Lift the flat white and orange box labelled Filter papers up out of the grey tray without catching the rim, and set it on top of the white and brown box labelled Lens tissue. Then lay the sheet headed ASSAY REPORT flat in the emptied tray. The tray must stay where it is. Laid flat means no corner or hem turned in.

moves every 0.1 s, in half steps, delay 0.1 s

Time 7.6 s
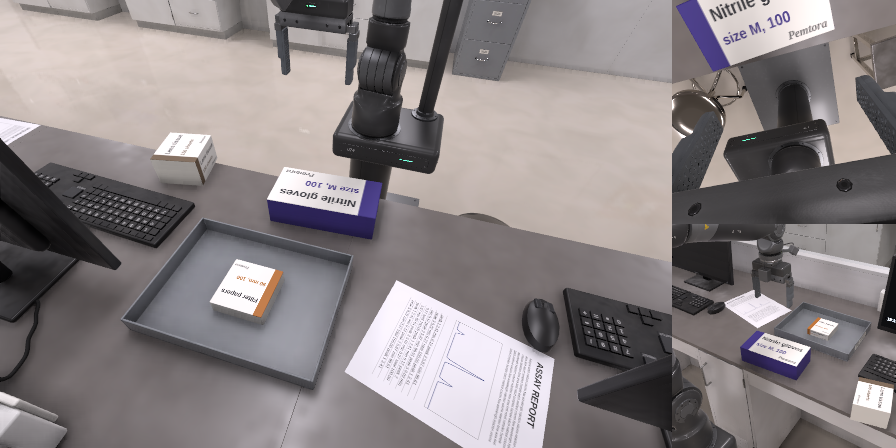C547 R493563403500600500404500529110e536487492

hold
R494510487
R488526468
R478546446
R472558434
R468568425
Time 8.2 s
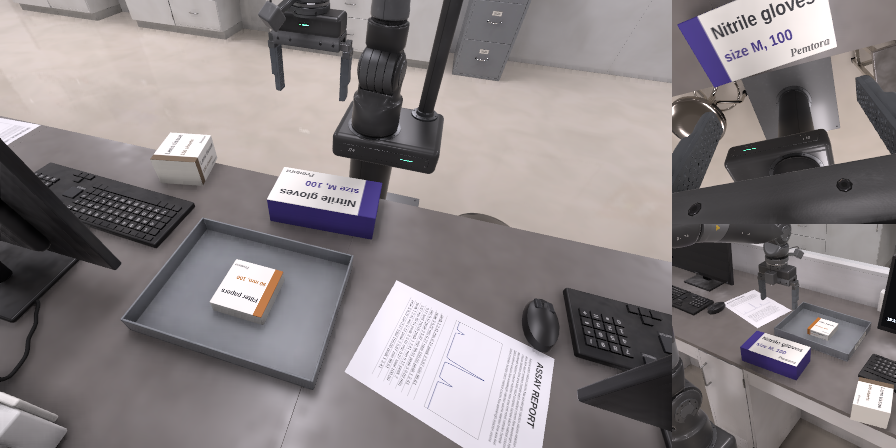C547 R490567397500600500404500529110e533487485

R468568420
R467570418
R466570416
R466572416
R466572416
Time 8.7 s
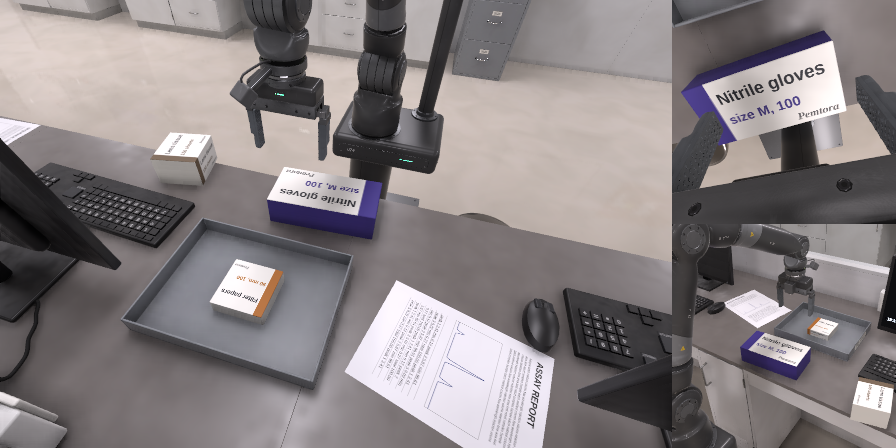C547 R480587375500600501404500529110e523492462

R465572419
R465572419
R467570418
R467572418
R468570420
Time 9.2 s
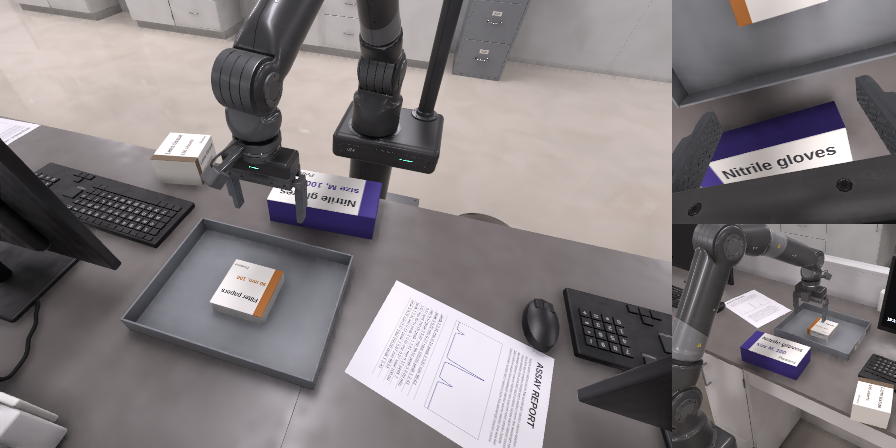C547 R472605354500600501404500529110e513504439

R469566426
R474556437
R479544450
R488528468
R493512485
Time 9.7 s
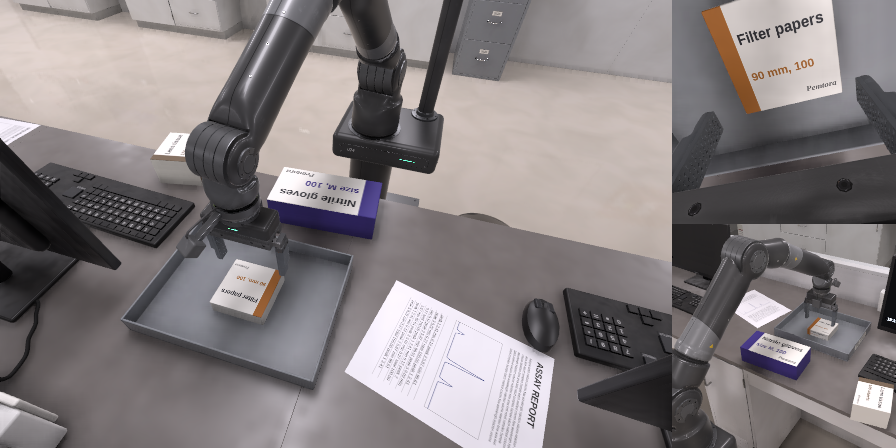C547 R465620338500600501404500529110e505520422

hold
hold
R500502500
R496516491
R493532481
R492546477
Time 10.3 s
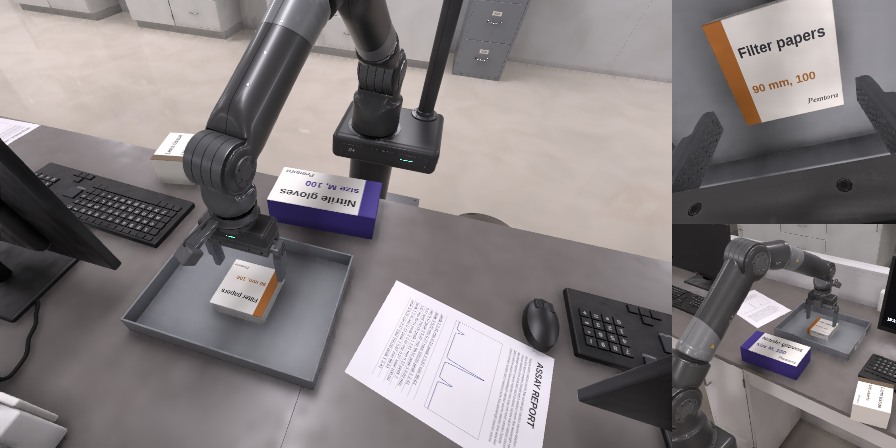C547 R464622337500600500404500529110e504522419

R493552481
R495550489
R498540495
R499522498
hold
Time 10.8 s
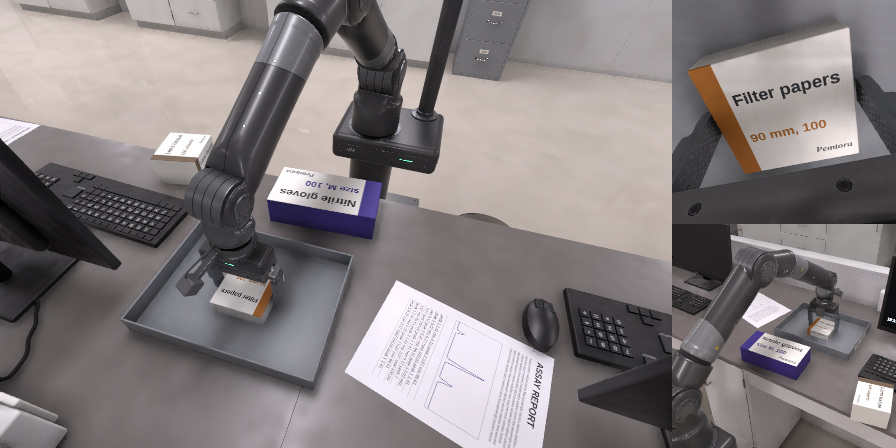C547 R462634333500600500404499529110e502530414

hold
R501498502499498498460
R500498500499498498460
R500498500500500500460
R500500500
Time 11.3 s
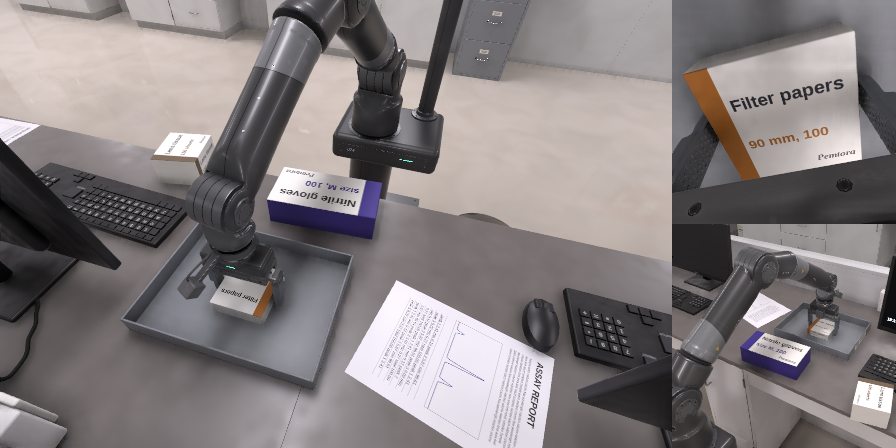C547 R462635333500600500404500528110e501530414

hold
R500500500500500500460
R500500500500500500490
R500500500500500500490
R500500500500500500490
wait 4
R500472500
R500442500
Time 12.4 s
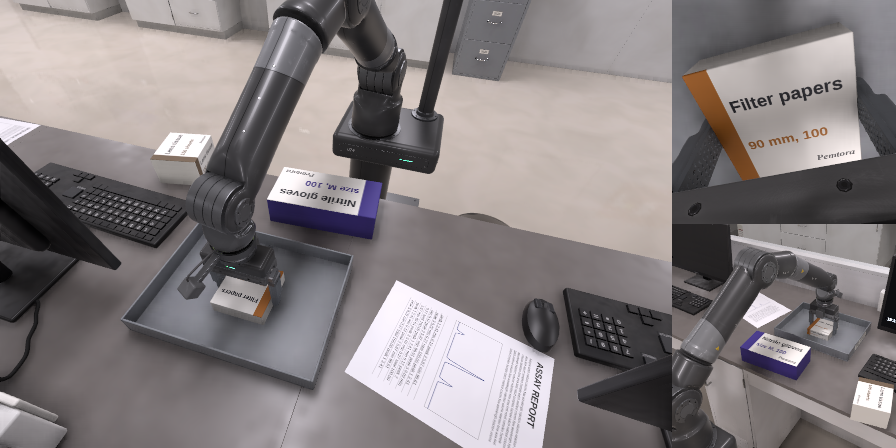C547 R462635333500600500404500528099e501531413

R497412503
R493404510500498500500
R481404531500496500500
R468420554500494500500
R452450577500494500500
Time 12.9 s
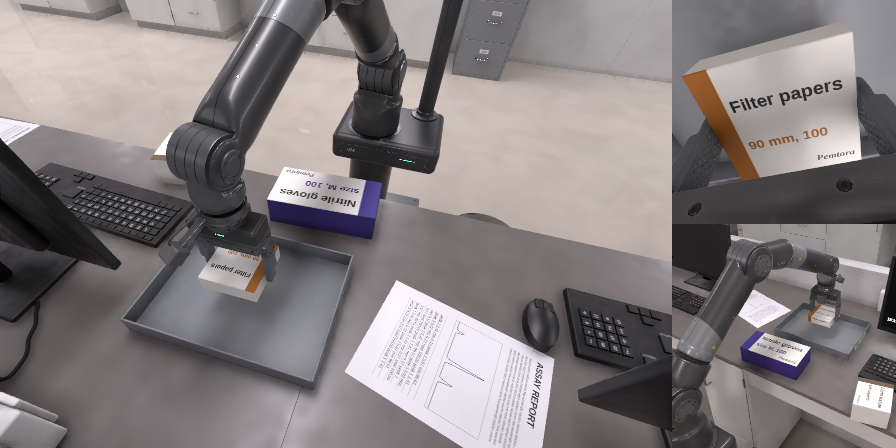C547 R462617334500600500404500527099e503522420

R444478589502494499500
R441494597502494499500
R441496597500494500500
R441498597500494500500
R440500595500494500500
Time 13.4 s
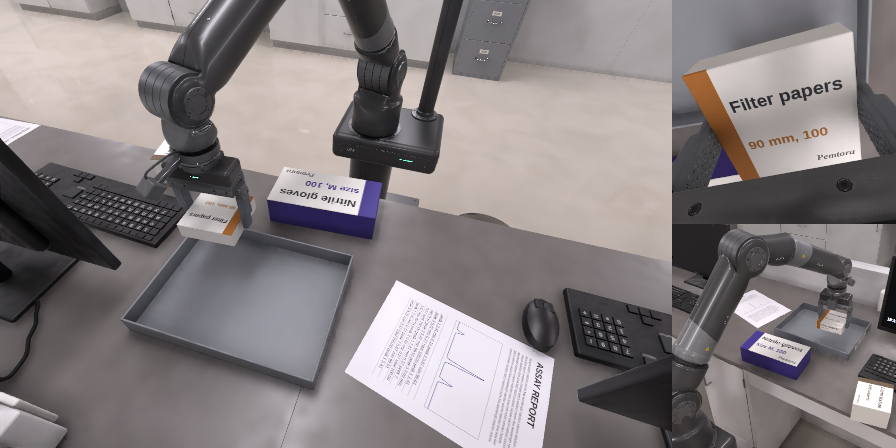C547 R449608356500600500402500522099e500511435

R441500597500494500500
R441498597501494502500
R441498597503494501500
R442498595502492499500
R440500595500494500500
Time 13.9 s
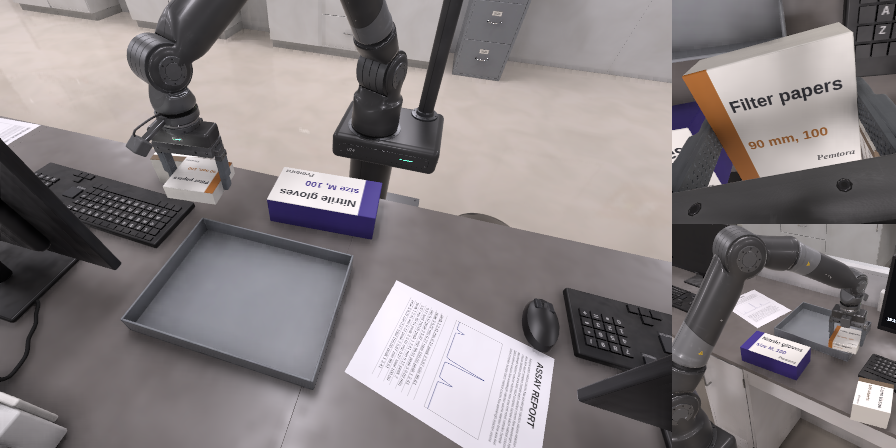C547 R433608383500600500401500516099e496505448

R441500597500494500500
R441498597500494500500
R441498597500494500500
R440498595500494500500
R442502595
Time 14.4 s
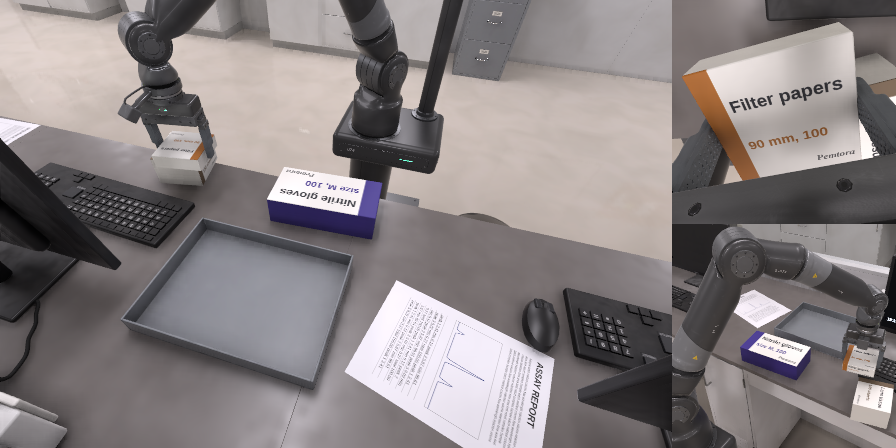C547 R418608409500600500401500510099e492503458

R450514582501498502500
R460526567
R475534542
R488534521
R496522506
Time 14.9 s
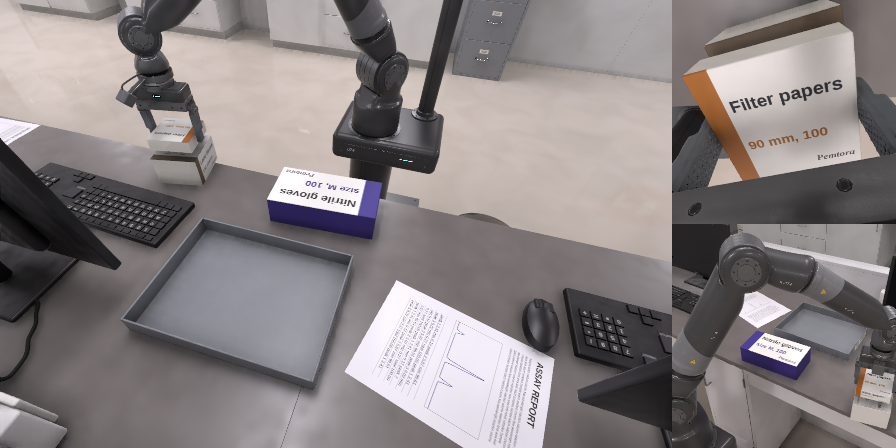C547 R407613428500600500400500508099e486504464

R498508501
hold
hold
R500500500
R500504500
R500508500
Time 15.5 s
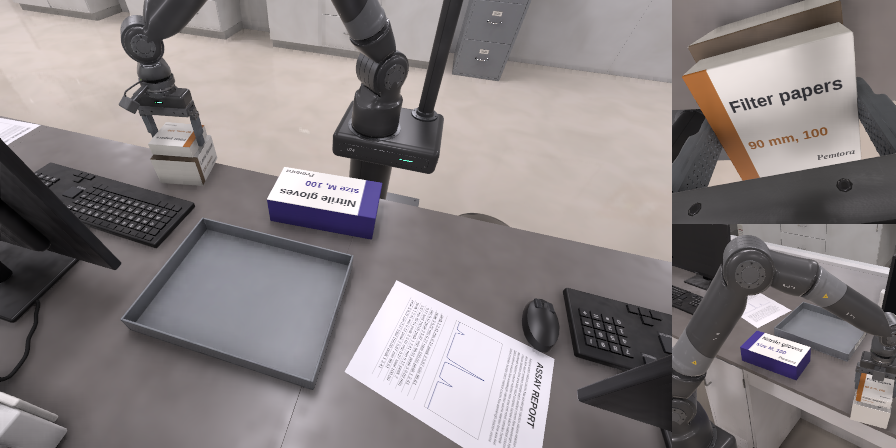C547 R406616428500600500400500508099e485505463

R500510500
R500510500
R500498500
hold
hold
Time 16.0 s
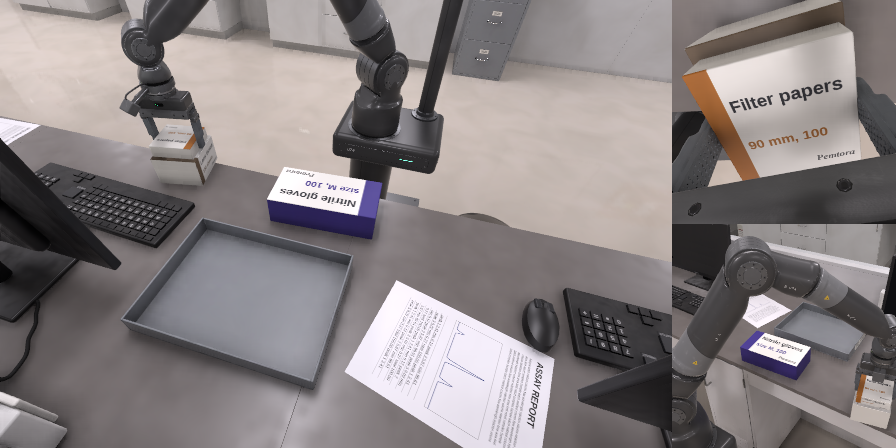C547 R406617428500600500400500508099e484506463

hold
hold
hold
R500500500500500500511
hold
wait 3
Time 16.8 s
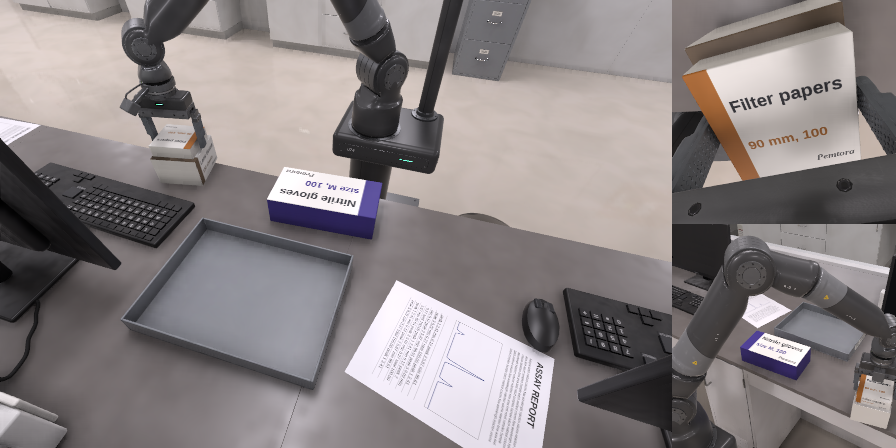C547 R406617428500600500400500508110e484505463

hold
R501472502
R504442498
R516418491
R534420478
R561444461499504498500
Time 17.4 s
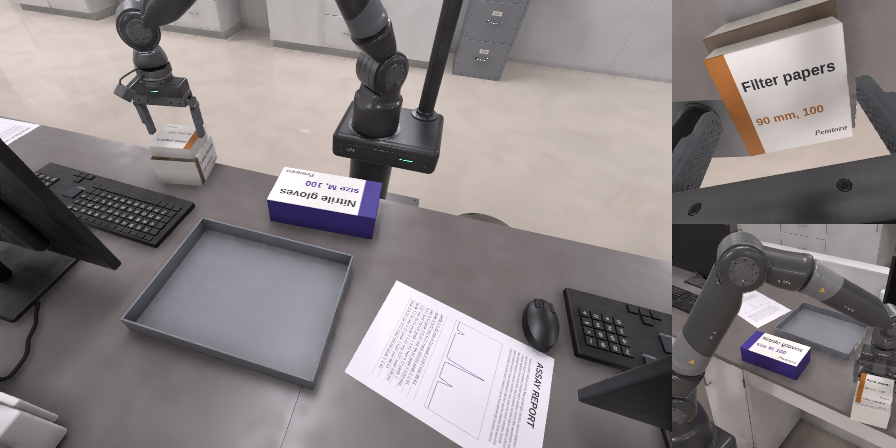C547 R407608428499600500400499508110e488502465

R585478446501506497500
R597500438502508499500
R599504437500510500484
R597504438500510500500
R597504438500510500500
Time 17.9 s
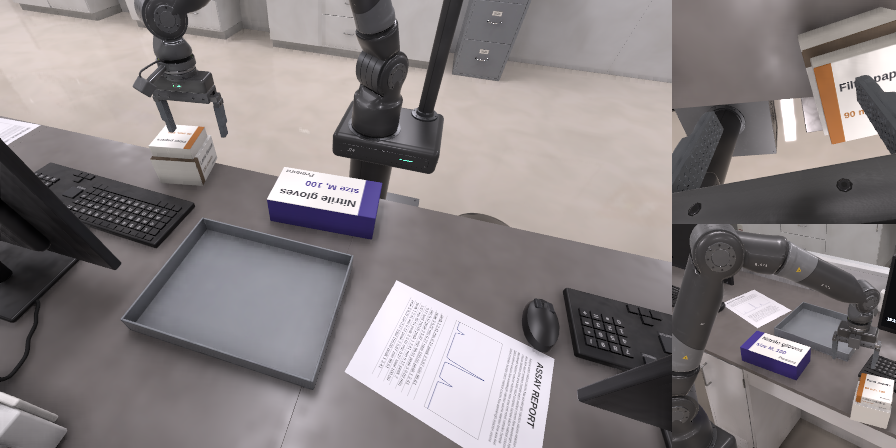C547 R425601416500600500401500513110e502497465

R599506437500510500500
R599504437499510498500
R599504437499508498500
R597504438499508498500
R597504438500510500500
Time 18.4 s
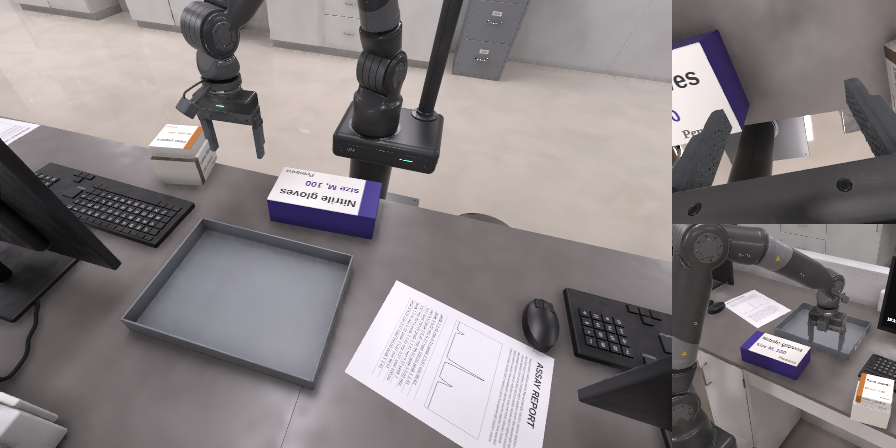C547 R452602398500600500403500522094e511494463

R599506437500510500500
R599504437500510500500
R597504438499510498500
R597504438499510498500
R597506438500510500500
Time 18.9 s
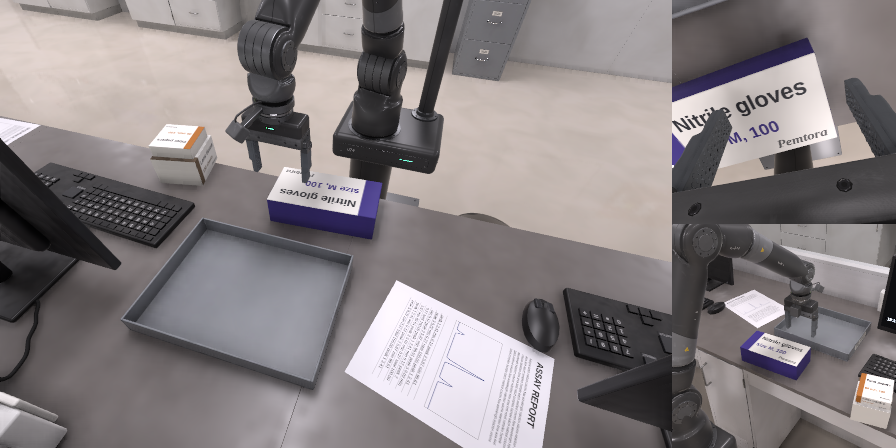C547 R477603381500600500405500531094e518494458

R597504438500508500500
R599504437500508500500
R599504437499510498500
R599506437499510498500
R597506438500510500500
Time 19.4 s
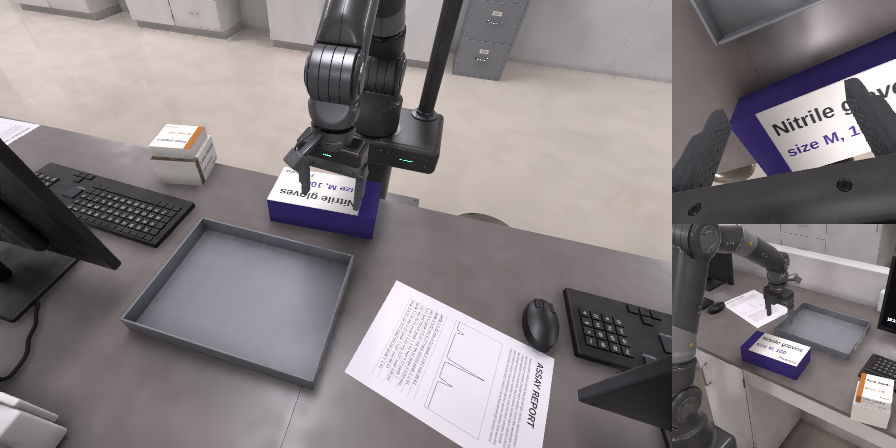C547 R502605365500600500408500539094e523497450

R597504438500510500500
R597504438500510500500
R597504438499508498500
R599506437499508498500
R596504436497510499500
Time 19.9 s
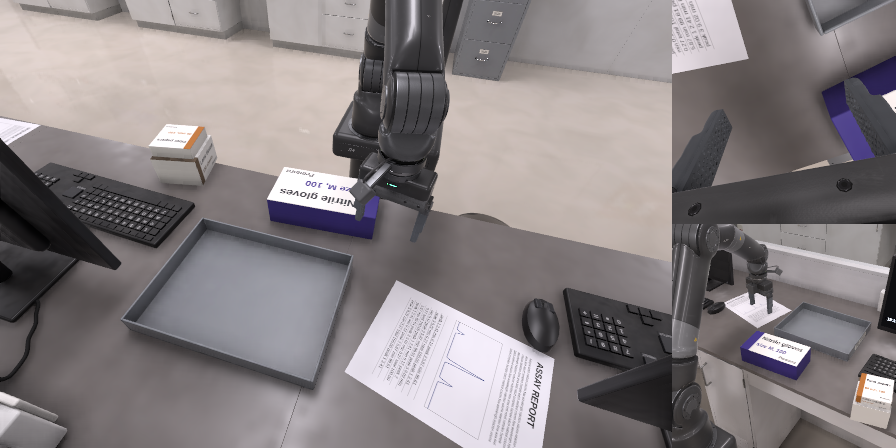C547 R527606348500600501412500547094e530502438

R598506435498510501500
R595504439500506500500
R592506442500504500500
R585504446
R571504454
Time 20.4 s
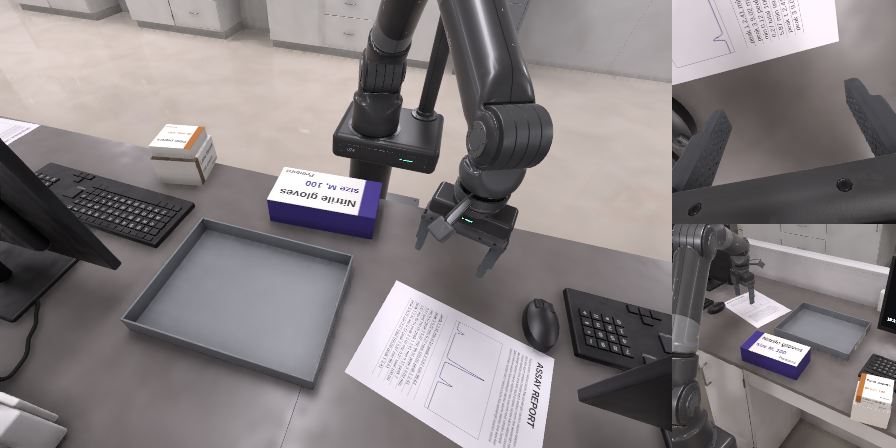C547 R550607334500600501415500553094e539511424

R552502465
R527502483
R510500493
hold
hold
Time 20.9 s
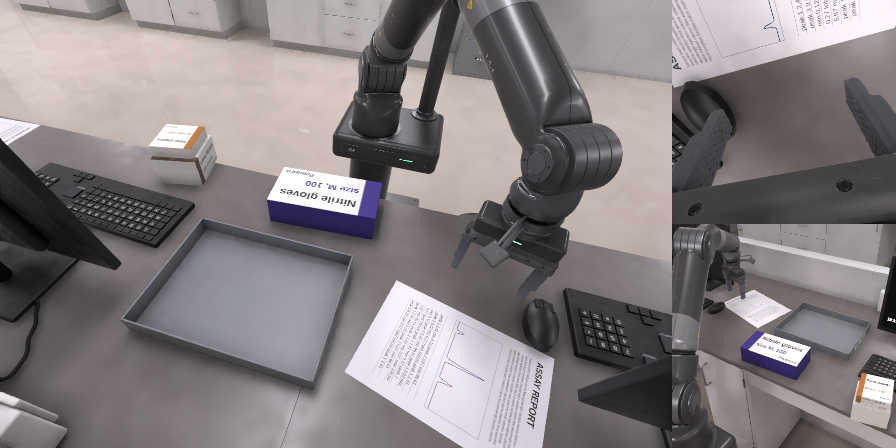C547 R563608325499600500415500553094e545517418

R492514482
R482530460
R473548440
R468554431
R466562425
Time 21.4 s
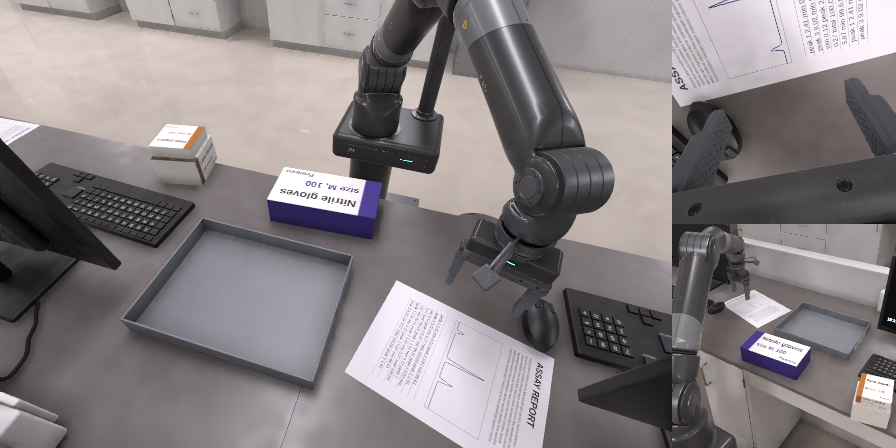C547 R560613318500600500415500553094e544524412

R467562427
R473566442
R482566460
R490556478
R496540491
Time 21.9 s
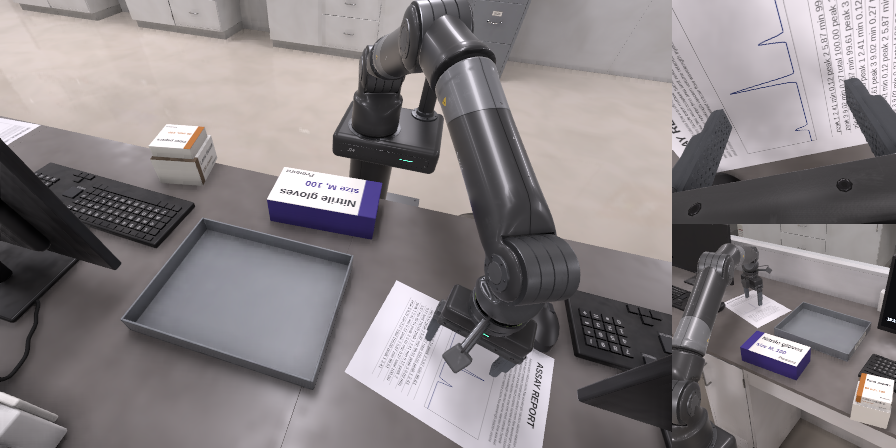C547 R553630302500600501415499553094e542544398

R498520496
R500508500
hold
hold
hold
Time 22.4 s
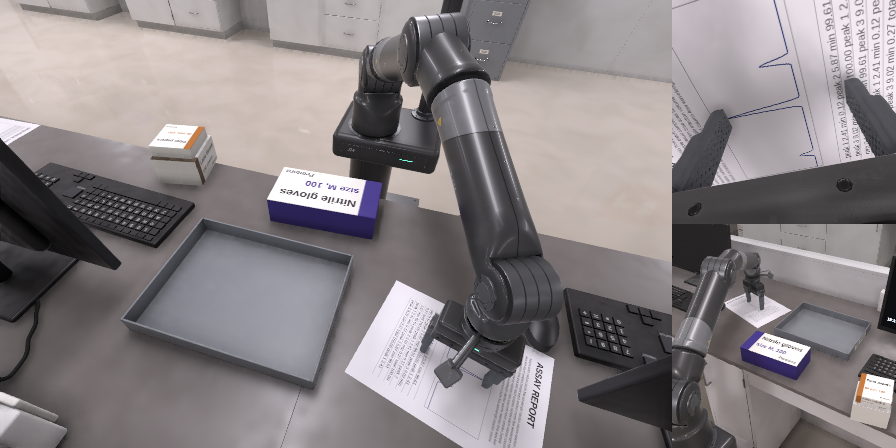C547 R552635301500600500415500553094e542547396

R500502500
R500506500
R500508500
R500506500
R500506500
R500508500
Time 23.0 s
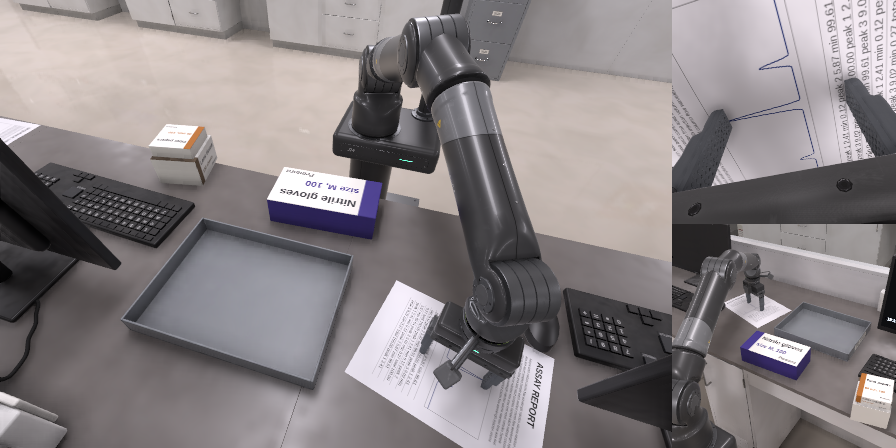C547 R552637301500600500415500553094e542548396

R500508500
R500510500
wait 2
R501508502499500498490
R500508500499500498490
R500508500500500500490
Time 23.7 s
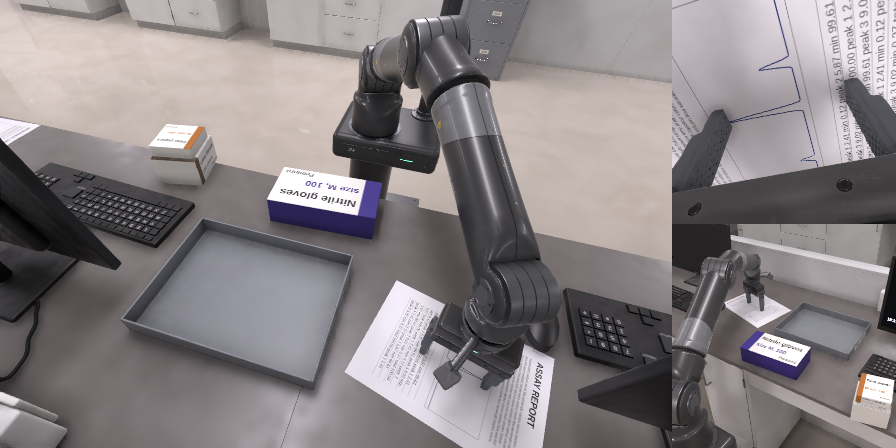C547 R552637300499600500415500553094e542548396

hold
R501506502499500498494
hold
hold
R501508502
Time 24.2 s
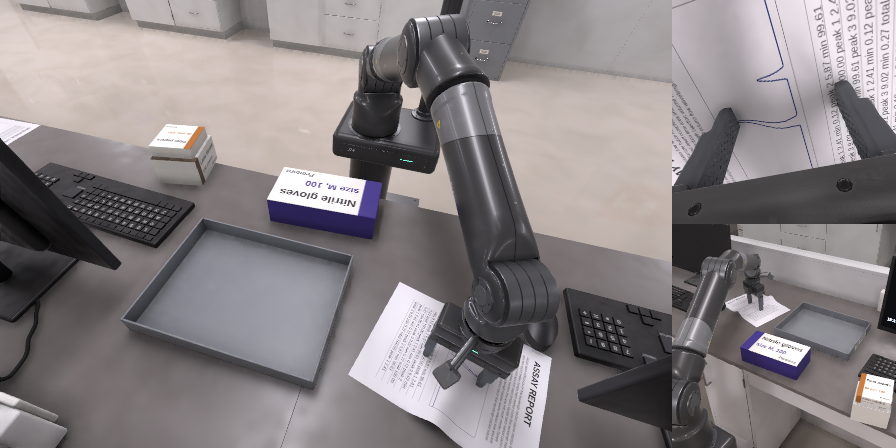C547 R552637300499600500415500553079e542548396

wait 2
R501508502502500499490
R501508502501500497490
R501508502499500498490
hold
R502506499500500500490
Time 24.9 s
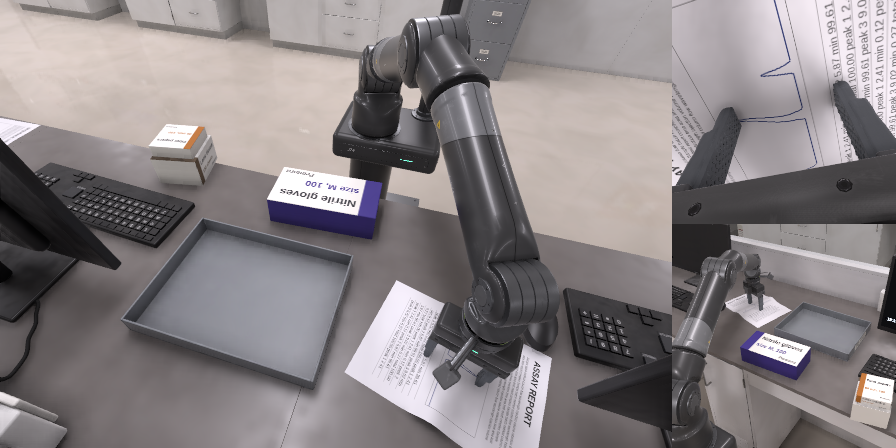C547 R552637301499600500415500553072e542548396

R500506500501500497490
R500508500499500498490
R501508502500500500490
R503506501500500500490
R501506502501500497490
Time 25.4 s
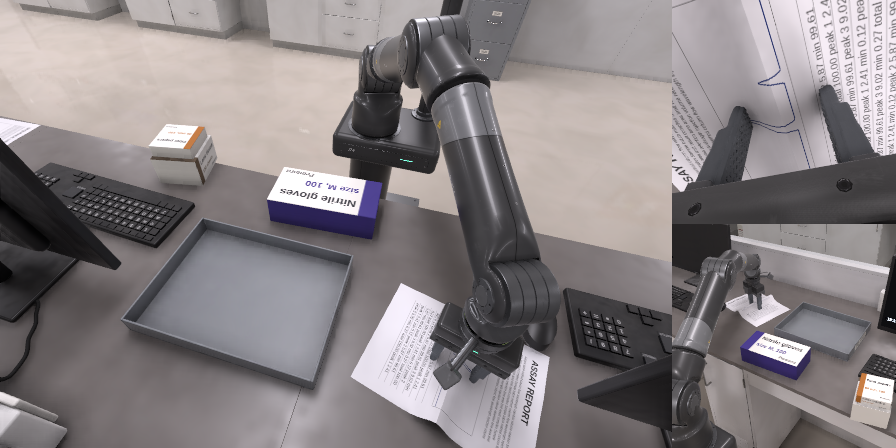C547 R552637300499600500415500553051e542548396

R498508501499500498490
R500508500500500500490
R503508501500500500490
R501506502500500500490
R501506502500500500490
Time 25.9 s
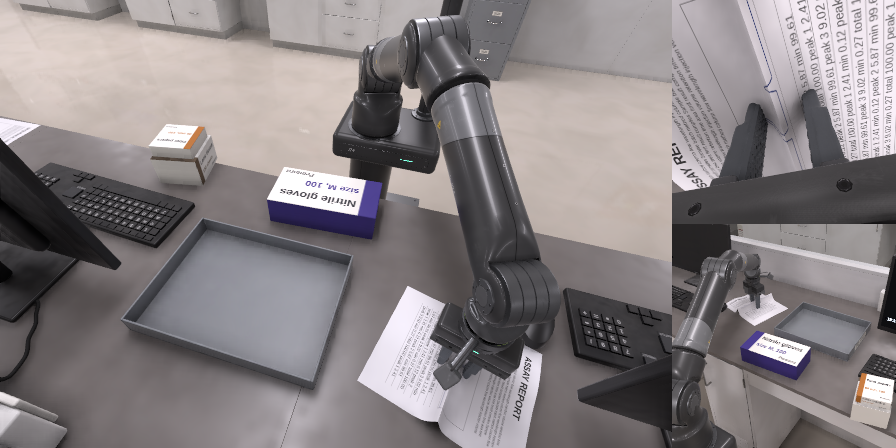C547 R552637300500600500415500553026e542548396

R500508500500500500490
R500508500501500497490
R500508500501500497492
R501508502500500500495
R501506502
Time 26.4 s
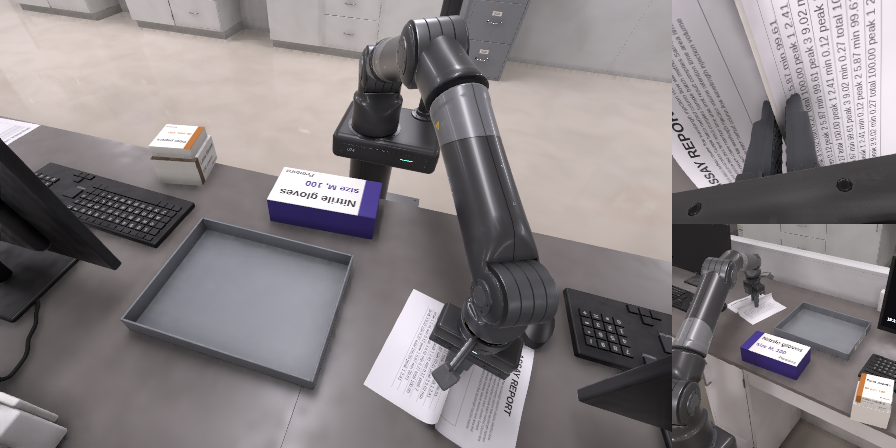C547 R552637300500600500415500553002e542548396

hold
R501508502
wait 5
R501506502
hold
R501508502
hold
hold
hold
hold
R501506502
hold
R501508502
hold
hold
hold
hold
R501506502
hold
R501508502
hold
hold
hold
hold
R501506502
hold
hold
hold
R495486494
R490470487
R490440487
R493420494
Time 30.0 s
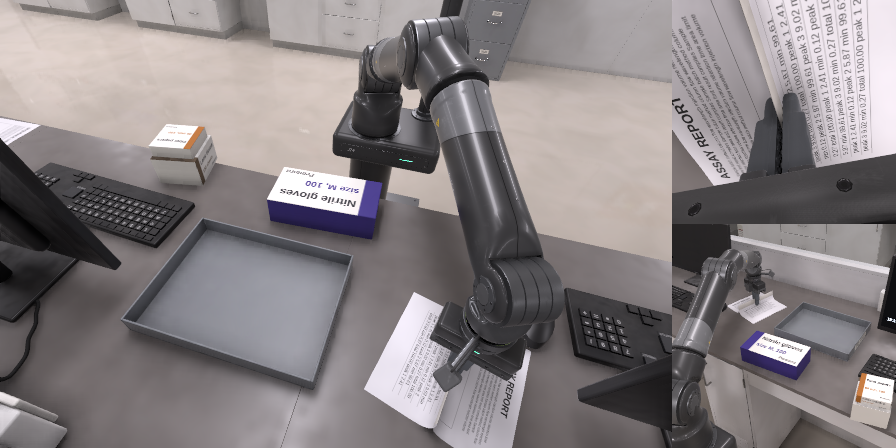C547 R551633299500600500415500553002e541548395

R489396505
R478390514
R466388522500498500500
R455398527500496500500
R437416531500492500500
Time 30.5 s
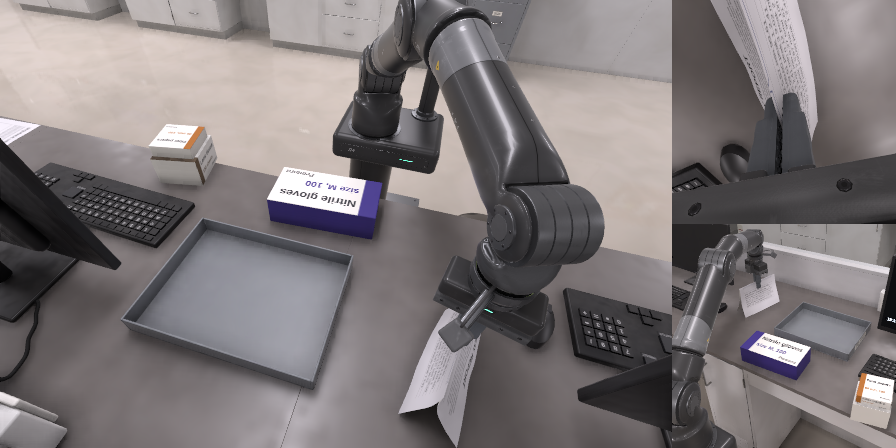C547 R546607302500600499415500552002e539538401

R417438536502490499500
R399464539502488499500
R393484540500488500500
R388496538501488502500
R390496537501488502500
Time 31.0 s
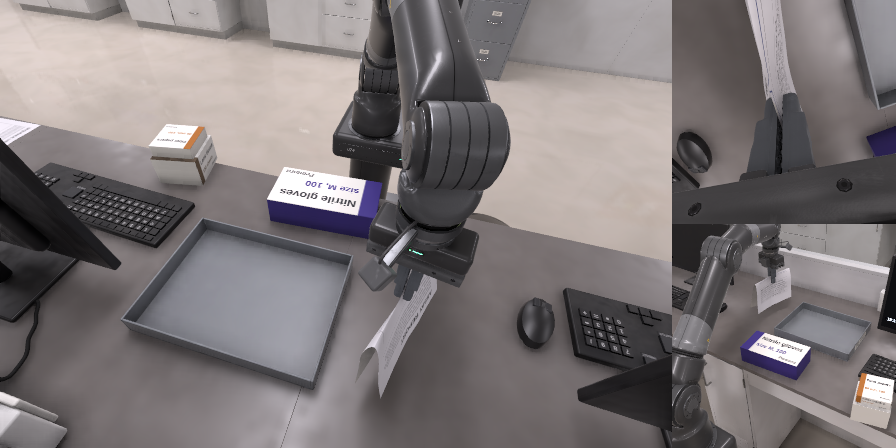C547 R522596311500600499410500544002e528525410

R388496538500488500500
R390496539500488500500
R389498540500488500500
R390496537500488500500
R388496538500490500500
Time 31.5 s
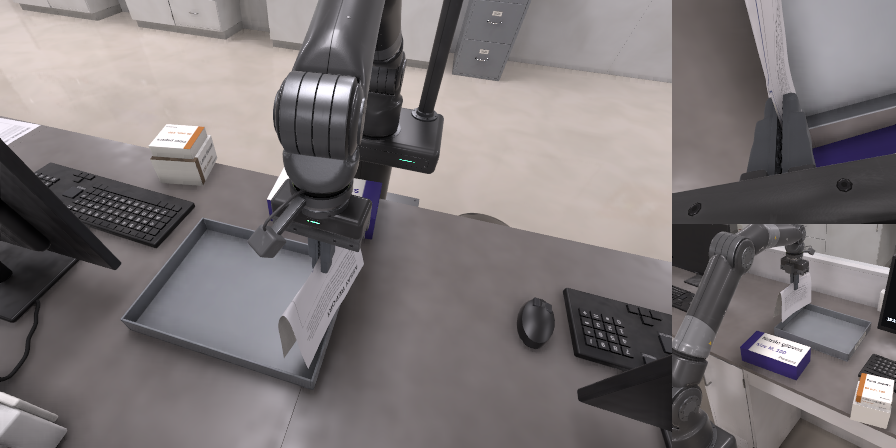C547 R494595322500600500406500534002e516519418

R390502537501492502500
R392512538501494502500
R399530535
R426554525
R455570516
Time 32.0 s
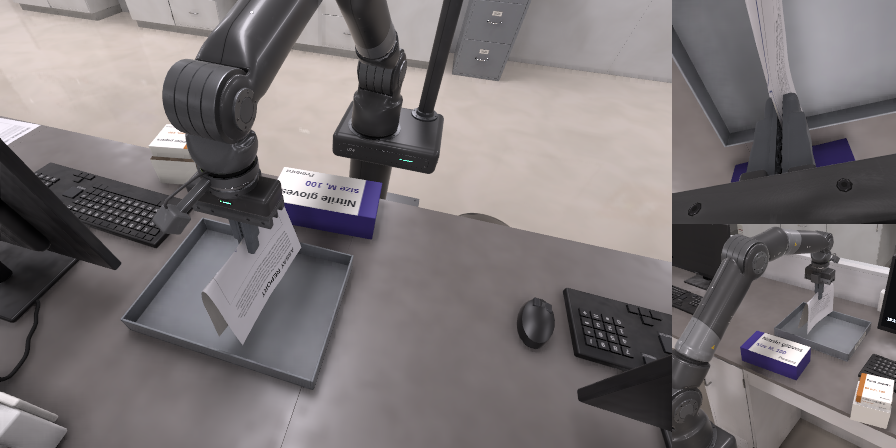C547 R467599331500600500404500529002e504519423

R481566507
R493548503
R500526500
hold
R500500500
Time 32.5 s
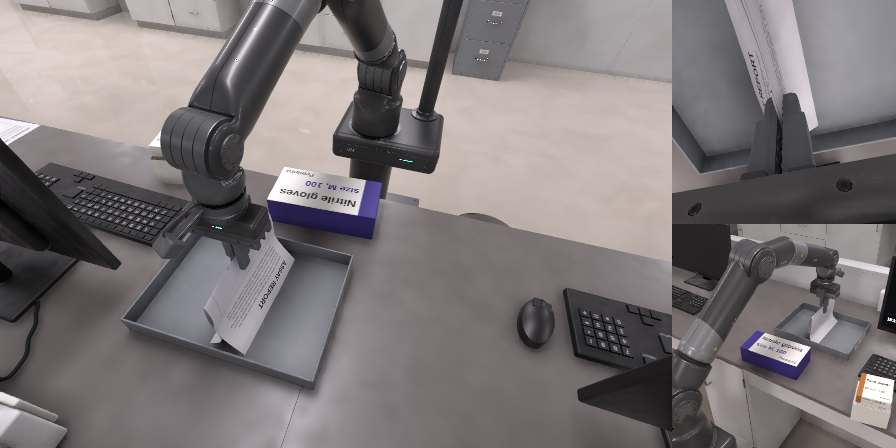C547 R463611333500600500404500529002e500523421

hold
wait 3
R500500500500500500540
R500500500500500500540
R500500500500500500540
R500500500500500500540
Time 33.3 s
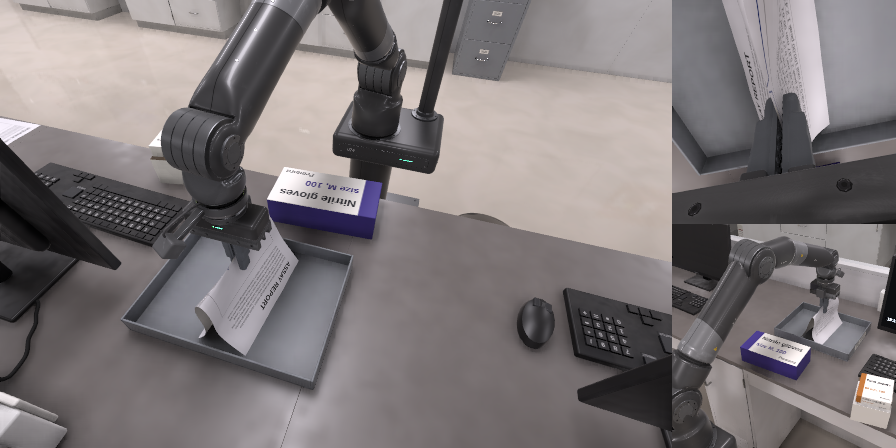C547 R463611333500600500404500529002e501523421

R500500500500500500540
R500500500500500500540
R500500500500500500540
R500500500500500500540
R500500500500500500540
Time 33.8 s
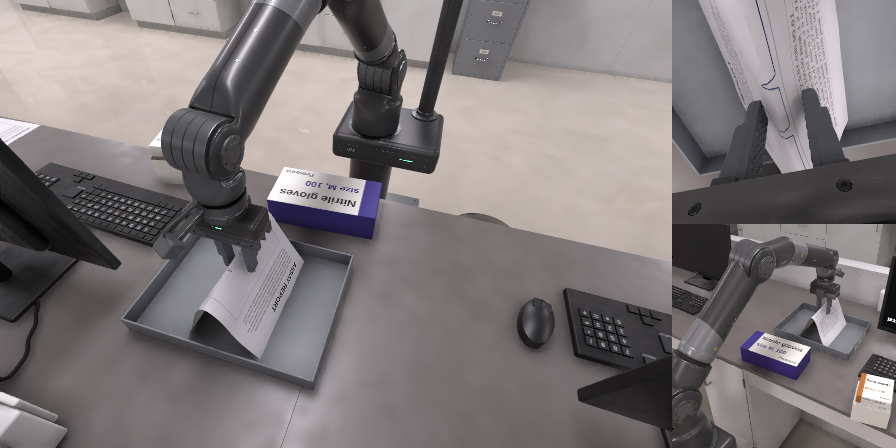C547 R463612333500600500404500529035e500523421

R500498500500500500540
R500498500500500500540
R500498500500500500540
R500500500500500500539
hold
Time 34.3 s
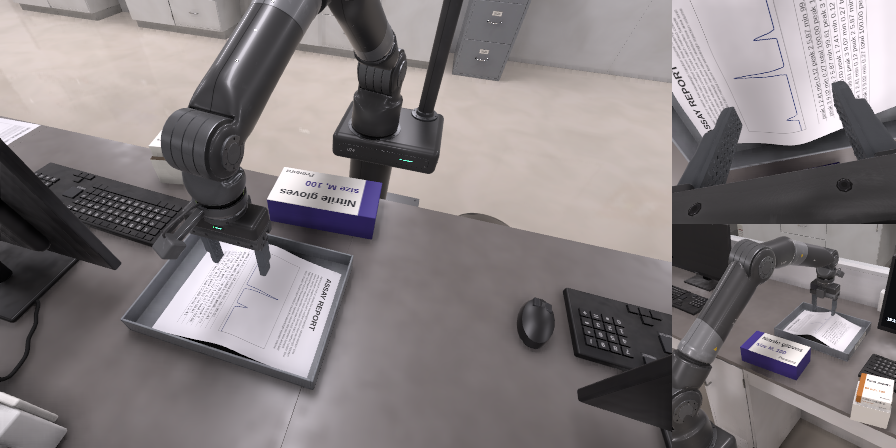C547 R463611333500600500404500529080e500523421

hold
hold
hold
hold
hold
R500504500
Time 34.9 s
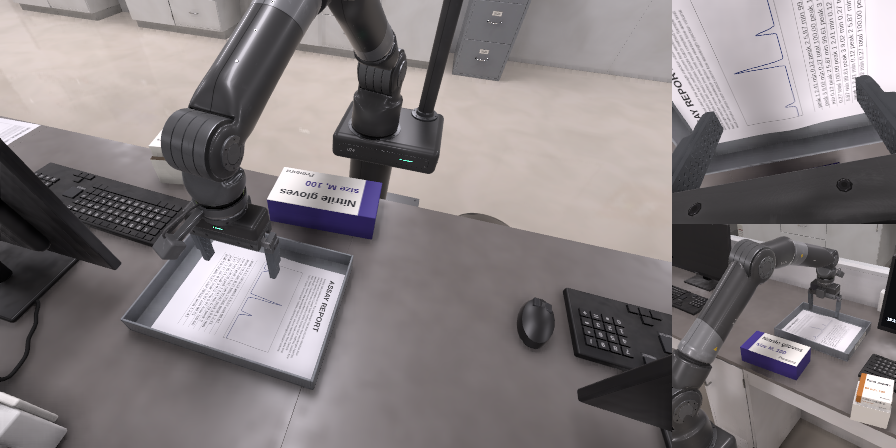C547 R463612333500600500404500529110e500523421

R500508500
R501514502
R501518502
R500524500
R499526498
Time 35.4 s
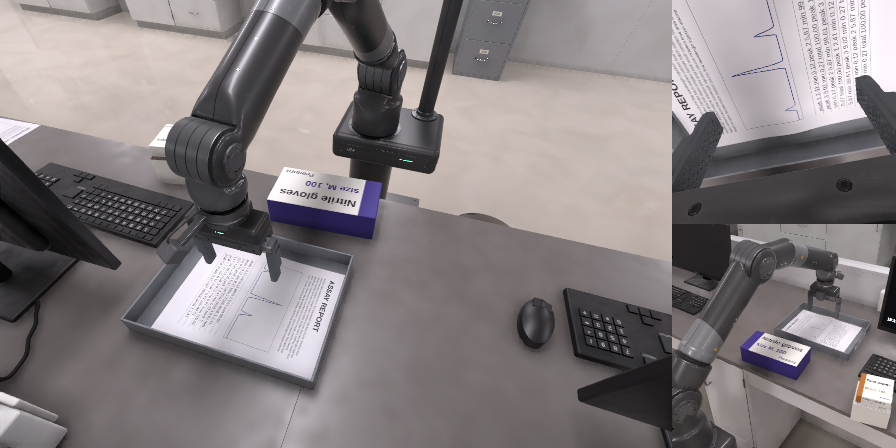C547 R463615333500600500404500529110e500523420

R500524500
R501510502
R500488500
R502462504
R505438511
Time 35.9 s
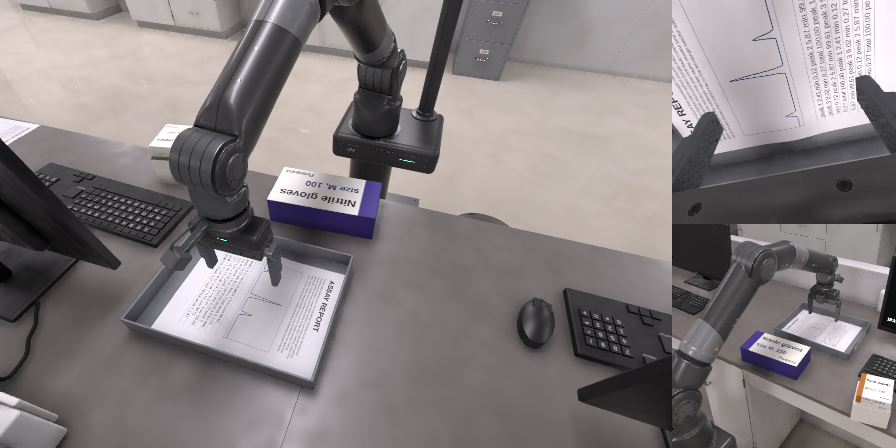C547 R463618333500600500404500529110e500524419

R513426529
R524426553
R534436575
R539450585
R536464584
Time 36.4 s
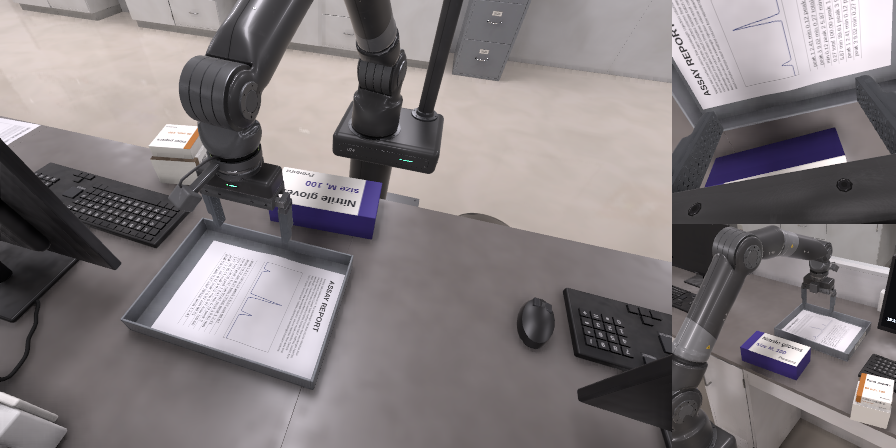C547 R468600345499600500404500529110e505512431

R530474570
R522482547
R511492524
hold
R500500500
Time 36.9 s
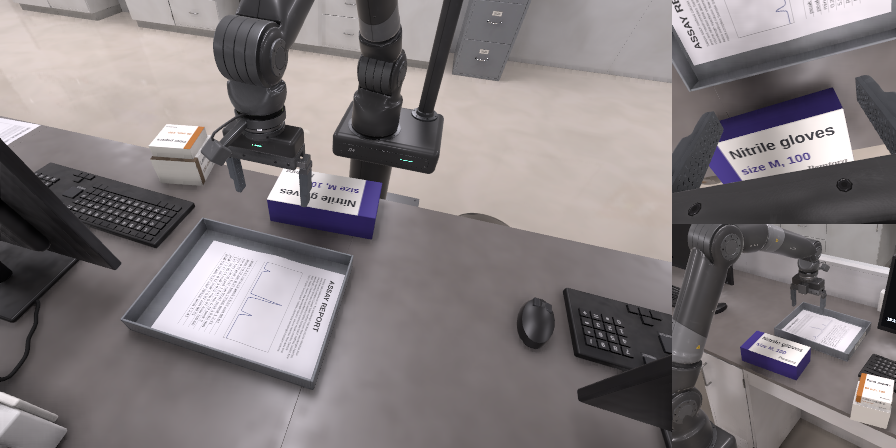C547 R474595358500600500404500529110e512501444

hold
hold
hold
hold
hold
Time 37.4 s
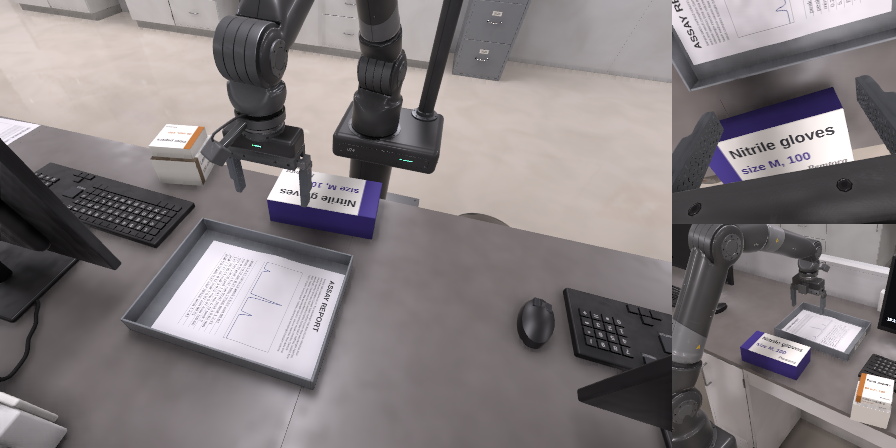C547 R474595358500600500404500529110e512501444

hold
hold
hold
hold
hold
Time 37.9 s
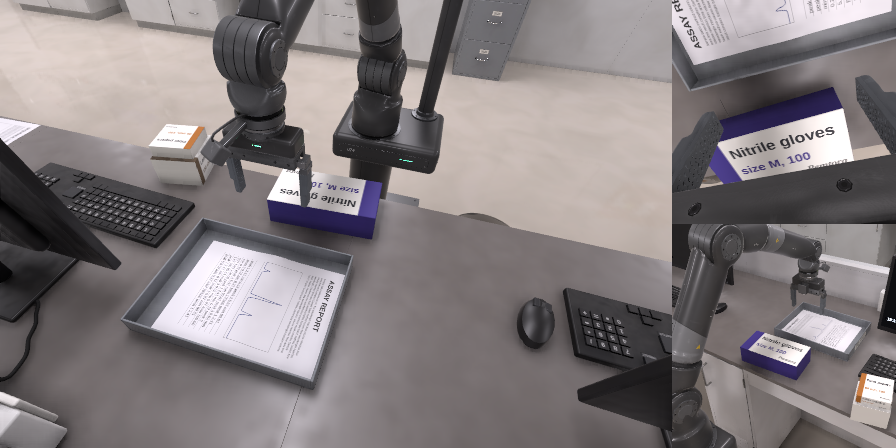C547 R474595358500600500404500529110e512501444

done
